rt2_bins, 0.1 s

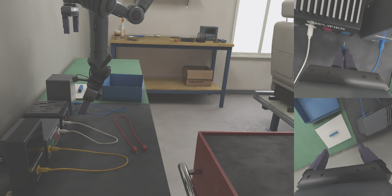R 515 3 375, 0 0 -100, 0 100 0, 94. L 335 289 51, 39 11 -91, 28 -96 0, 11. Base. Camera -149 1301 511, 17 -93 -33, -98 -20 4

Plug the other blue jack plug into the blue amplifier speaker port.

0 128 128 128 128 128 128 0 129 129 129 128 128 128 254 128 128 128
